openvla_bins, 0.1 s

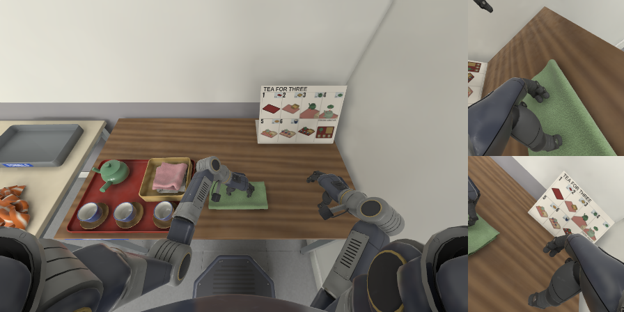R 296 132 636, -3 45 89, -15 -89 44, 79, tips 15 0 125, 24 93 126, 6 94 126, -10 40 66, -21 40 59. L 23 169 789, -1 57 82, -100 0 -1, 69, tips 15 -5 124, 24 -89 125, 6 -89 125, -10 -41 66, -21 -39 59. Base. Head 0 54. Camera 766, 0 -58 -81

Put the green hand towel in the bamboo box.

128 128 128 128 128 128 210 128 128 128 128 128 128 128 128 128 128 128 128 128 128 128 128 129 130 128 128 128 184 128 128 128 128 128 128 128 128 128 128 128 128 128 128 128 128 128 128 128 128
